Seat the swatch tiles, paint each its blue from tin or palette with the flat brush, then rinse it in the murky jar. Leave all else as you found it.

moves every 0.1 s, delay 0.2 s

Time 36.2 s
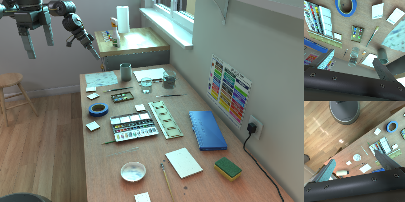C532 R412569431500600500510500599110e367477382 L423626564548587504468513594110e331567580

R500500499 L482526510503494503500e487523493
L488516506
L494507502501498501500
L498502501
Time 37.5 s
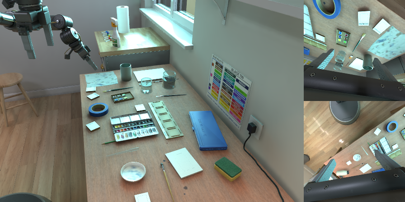C532 R412569431500600500510500599110e367477382 L414645574545587517452507588110e323582576

L518501521505485485500e490544475
L512505524505481487500e492550468
L504510525503477490500e495553461
L494517523501474494500e499553455
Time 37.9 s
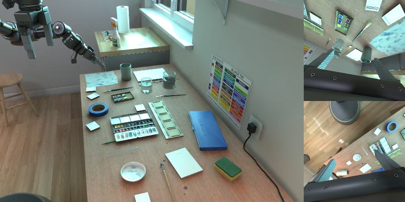C532 R412569431500600500510500599110e367477382 L422646581557577530440514579110e320597569

L485526516499473498500e502550452
L477533507495474502500e504545450
L472537499492476505500e507538451
L471537491490479507500e508530456
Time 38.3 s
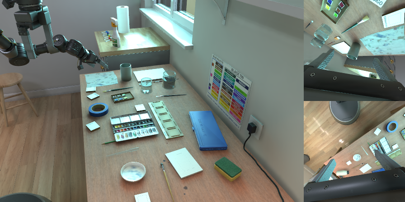C532 R412569431500600500510500599110e367477382 L419654589547574549417518553110e319617552

L473536485490483508500e508524462
L479529484491487507500e507517470
L486521486493492505500
L492511491496495503500
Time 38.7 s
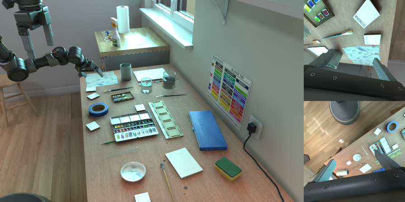C532 R412569430500600500510500599110e367477382 L408669586526584548405515526110e322631533

L497503497
hold
hold
hold
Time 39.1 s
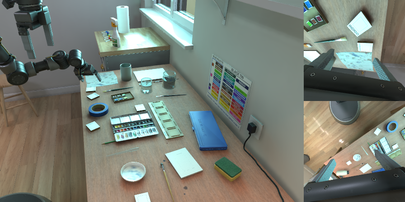C532 R412569430500600500510500599110e367477382 L405673582520587545403513519110e324634528

L499501500497499501476
L498502501494497502500
L497505502490494503500
L495507504488492504500
L494510506486491504500
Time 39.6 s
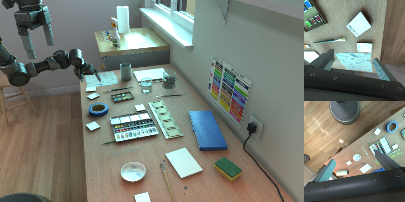C532 R412569431500600500510500599110e367477382 L405673583518589541402512517106e327635525

L493512509486491504500
L491516512486491504500
L490519515486491504500
L490520516486491504500
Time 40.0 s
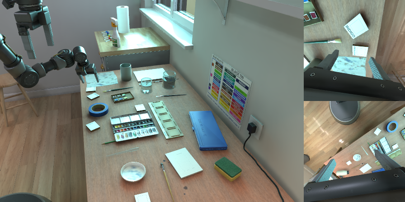C532 R412569430500600500510500599110e367477382 L403677585510595528401509505086e340635522

L492520515487491504500
L494516511490493503500
L496511508493495501500
L497505504
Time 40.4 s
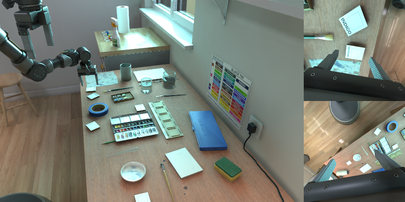C532 R412569431500600500510500599110e367477382 L399686591501600506401502489086e349629529

L499501501499499500500
hold
hold
hold
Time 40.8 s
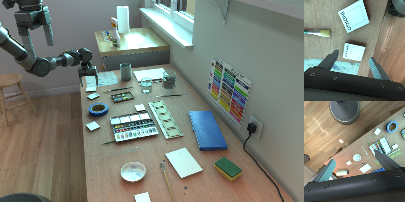C532 R412569431500600500510500599110e367477382 L397689594500600500401500485086e351626533

L501507500
L501514500
L501517500
L502515500500499500500
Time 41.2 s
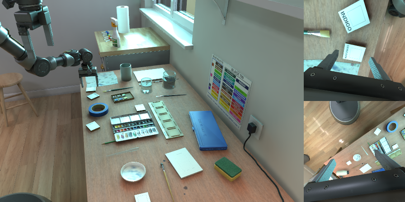C532 R412569431500600500510500599110e367477382 L398691594500600500401500485086e351626533

L502509499
hold
hold
L499499500500500500460
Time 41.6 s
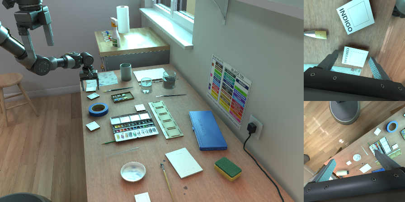C532 R412569431500600500510500599110e367477382 L398696594500600500401500484086e351625535

L499500500500500500460
L500500500500500500460
L500500500500500500460
L500499500500500500460
L500499500500500500490
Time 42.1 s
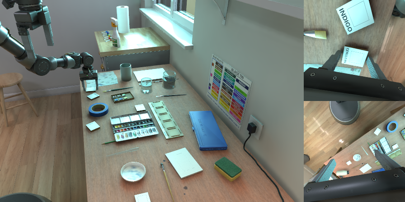C532 R412569431500600500510500599110e367477382 L398696594500600500401500484066e351625535

L500500500500500500490
L500500500500500500490
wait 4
L500489499
L503479498
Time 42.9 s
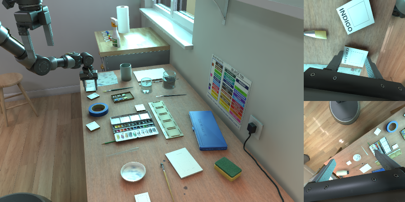C532 R412569431500600500510500599110e367477382 L398696594500600500401500484061e351625535

L516473494
L532472489
L542474485
L544479485
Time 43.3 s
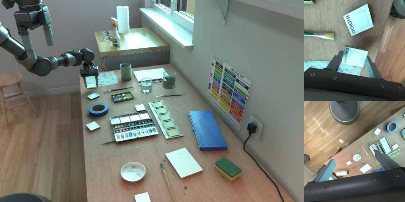C532 R412569431500600500510500599110e367477382 L402688592500600500401500484061e353625533

L537485487
L526490490
L512495494
hold
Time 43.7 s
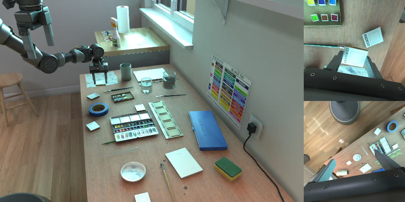C532 R412569430500600500510500599110e367477382 L419680586500600500401500484061e363621533

hold
hold
L500500500
Re504502497
Re509505494
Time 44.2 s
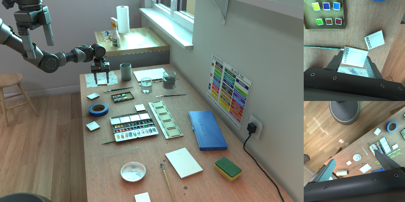C532 R412569431500600500510500599110e367477382 L421679585500600500401500484061e365620532

Re513508492
Re514510491
Re515511491
hold
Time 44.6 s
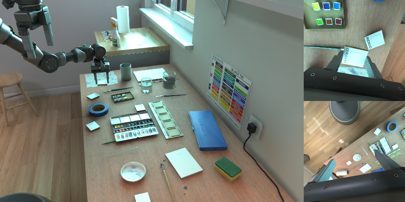C532 R412569431500600500510500599110e370478380 L421679585500600500401500484061e365620532

Re505505498
hold
hold
hold
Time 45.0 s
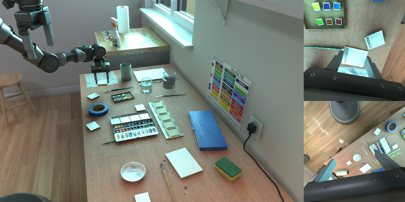C532 R412569430500600500510500599110e374482378 L421679585500600500401500484061e365620532

hold
B501500499
B508500496
B520500490
B535499483
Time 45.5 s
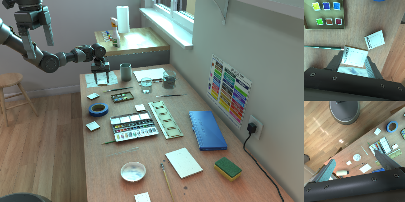C532 R412569430500600500510500599110e374482378 L421679585500600500401500484061e365620532

B547499477
L506502498 B556499474
R505502497 B562499471
B565498468
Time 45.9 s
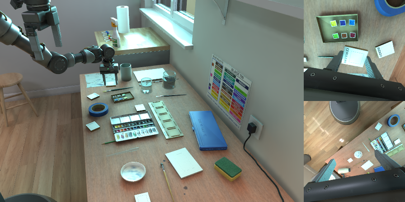C532 R424568424501600500515500599110e385482373 L440679578501600499401501488061e382620528

L499498499 B564498468
B560498471
B553499476
B544499479
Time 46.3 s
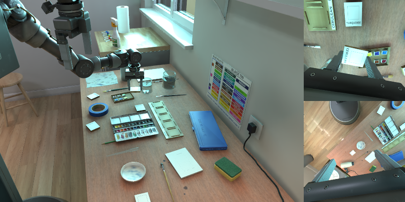C532 R450569409500600500524500597110e406482361 L480679561500600500400500497061e417620516

B531499485
L496499502 B517500491
hold
hold
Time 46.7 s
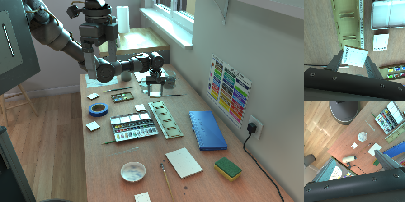C532 R469569396499600500530500596110e420482352 L507680546499600500400499503061e441620506

R496498502
hold
hold
hold
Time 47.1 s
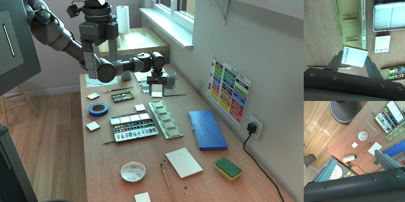C532 R468568396500600500530500595110e421482352 L507679546500600500400500504061e443620505

hold
hold
hold
hold
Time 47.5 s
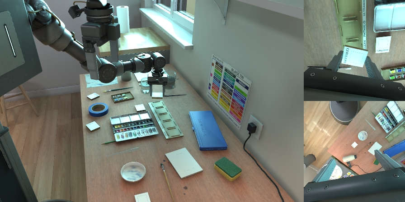C532 R469569396500600500530500595110e421482352 L508679546500600500400500504061e443620505

L501497499500503498500
L501494498500507496500
L499491497499511493500
L499488497499514490500
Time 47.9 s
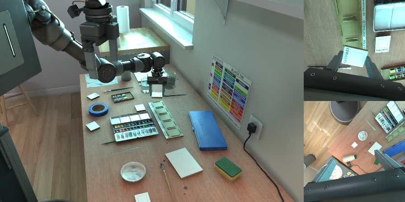C532 R469569396500600500530500595110e421482352 L508679546501600500400501505061e442620505

L500489497500516488500
L501491496500517488500
L502495496501516488500
L503496497502515488500
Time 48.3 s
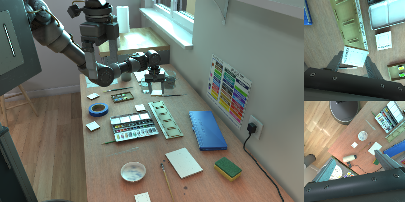C532 R469569396500600500530500595110e421482352 L508674545514599498404514524061e440624500

L502497497502515488500
L501497496502515487500
L501497496503514487500
L502498495504514486500
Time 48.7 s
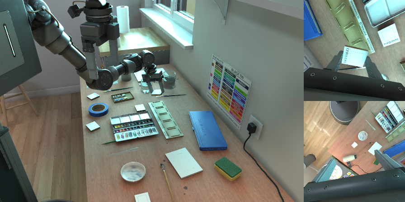C532 R469569396500600500530500595110e421482352 L509673544527596495413527542061e439627493

L502498495504514486500
L502498495505513486500
L502498495505513486500
L501498495506512486500
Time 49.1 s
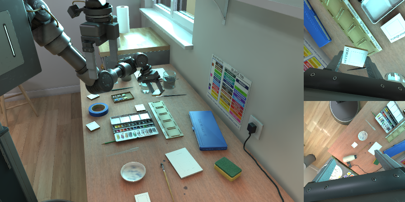C532 R469569396500600500530500595110e421482352 L510672542546588491433541562061e441627487

L502498495508512486500e502500496
L501499494509511487500
L501499494510511487500
L502498494511510487500
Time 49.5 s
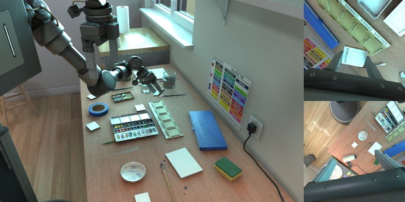C532 R469569396500600500530500595110e421482352 L510671540561578489454546576061e443627484

L502499495513509489500
L501500495515508490500
L501500495516507491500
L501500496517506493500
